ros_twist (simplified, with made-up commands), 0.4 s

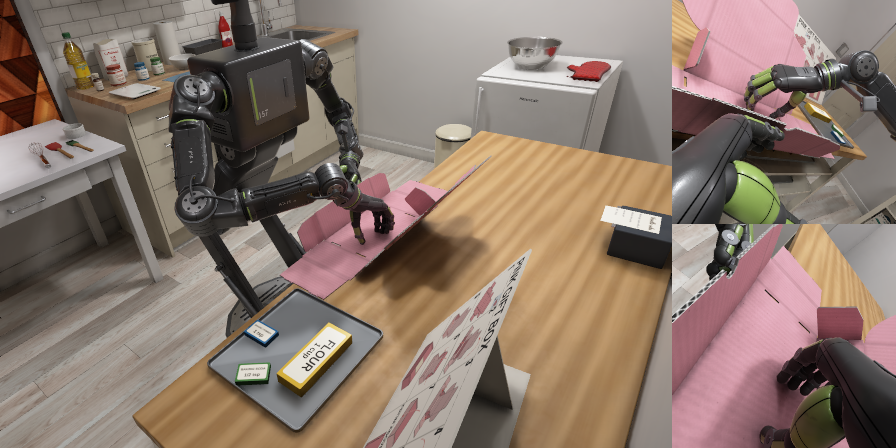R 460 -63 858, 16 0 -99, 11 99 2, 48, tips 15 14 124, 21 77 125, 4 78 125, -13 78 121, -28 80 109. L 273 11 895, -9 -97 -21, -99 11 -5, 96, tips 15 12 123, 22 -105 124, 2 -104 126, -12 -107 122, -27 -101 104. Base. Camera 1023 -828 1519, -56 62 -55, 78 63 -7

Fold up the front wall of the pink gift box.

right_twist: {linear: {x: -0.001, y: -0.001, z: 0.001}, angular: {x: 0.00, y: 0.00, z: 0.00}}
right_gripper: {position: 0.032}
right_thumb: {thumb_x: 0.001, thumb_y: 0.002, thumb_z: 0.003}
right_index: {index_x: 0.000, index_y: 0.002, index_z: 0.000}
right_middle: {middle_x: 0.000, middle_y: 0.000, middle_z: 0.000}
right_ring: {ring_x: 0.000, ring_y: 0.000, ring_z: 0.000}
right_little: {little_x: 0.000, little_y: 0.000, little_z: 0.000}
left_twist: {linear: {x: 0.061, y: -0.008, z: 0.040}, angular: {x: 0.42, y: 0.14, z: -0.04}}
left_gripper: {position: 0.096}
left_thumb: {thumb_x: 0.000, thumb_y: 0.000, thumb_z: 0.000}
left_index: {index_x: 0.000, index_y: 0.000, index_z: 0.000}
left_middle: {middle_x: 0.002, middle_y: -0.004, middle_z: -0.001}
left_ring: {ring_x: 0.000, ring_y: 0.000, ring_z: 0.000}
left_little: {little_x: 0.000, little_y: 0.000, little_z: 0.000}
cmd_vel: {linear: {x: 0.000, y: 0.000}, angular: {z: 0.000}}
